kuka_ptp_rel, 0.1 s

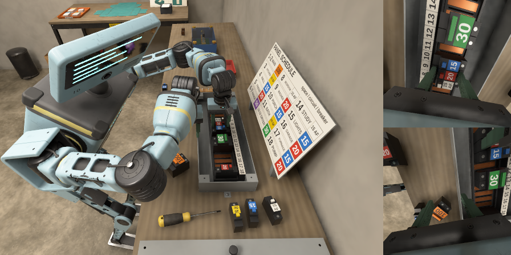R joints 138 17 -82 100 105 -99 -17, 455 -24 980, 0 1 -100, 98 20 1, 65. L joints 138 22 -95 81 102 -93 -23, 576 101 934, 1 1 -100, -99 -14 -1, 52. Torso joints 310. Base. Camera 564 -608 1565, -11 72 -68, 99 13 -2

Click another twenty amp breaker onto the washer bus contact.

R: PTP_REL {A1 -0.66, A2 -2.17, A3 1.32, A4 1.32, A5 0.06, A6 -0.32, A7 -5.84}
L: PTP_REL {A1 -0.15, A2 0.08, A3 -0.05, A4 0.10, A5 -0.12, A6 0.12, A7 0.00}
L: GRIP(65.1)
